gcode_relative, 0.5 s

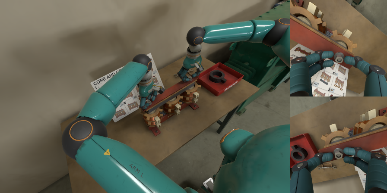R 513 -140 230, 0 -1 -100, 26 97 -1, 22, tips 0 -21 129, 12 19 131, -12 19 130. L 513 122 229, 0 2 -100, -49 87 2, 22, tips 0 21 130, 12 -19 131, -12 -19 130. Base. Camera 153 271 755, 60 -22 -77, -52 -84 -16

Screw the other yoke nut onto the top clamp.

T1 G91 G1 X0.2 Y0.4 Z-0.1 A-0.2 B0.9 C59.0 S22.6
T2 G91 G1 X0.2 Y0.5 Z0.5 A-0.3 B-1.1 C58.9 S22.5
